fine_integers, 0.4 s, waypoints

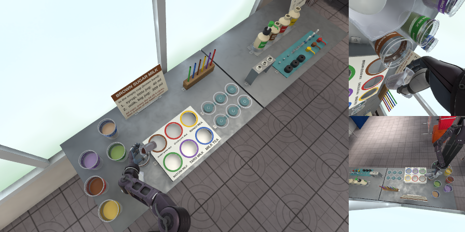R 665 -297 203, 32 -89 -33, 78 44 -45, 40, tips 12 17 107, 21 68 106, 2 70 105, -10 80 102, -24 80 90. Base. Camera 418 -322 1186, 34 -18 -93, -42 -91 2
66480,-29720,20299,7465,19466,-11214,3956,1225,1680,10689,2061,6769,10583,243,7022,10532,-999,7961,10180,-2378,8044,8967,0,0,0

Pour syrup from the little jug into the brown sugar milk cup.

66385,-29433,19764,6849,18089,-12294,2465,1185,3187,10443,1958,6154,10595,270,6269,10403,-1003,7988,10203,-2374,8037,8978,-3,-3,0
